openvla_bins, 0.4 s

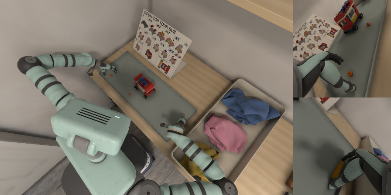R 204 172 876, 4 39 92, 68 -69 26, 51, tips 13 -4 105, 13 83 105, 5 36 63. L -272 -182 1024, 7 38 92, -97 25 -3, 70, tips 12 2 104, 20 -81 105, 6 -81 105. Base. Camera 897, -4 -39 -92

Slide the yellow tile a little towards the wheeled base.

128 128 128 128 128 128 113 128 136 129 128 119 129 128 127 126 128 128 128 128 128 128 224 128 128 128 128 128 128 128 128 128 128 128 128
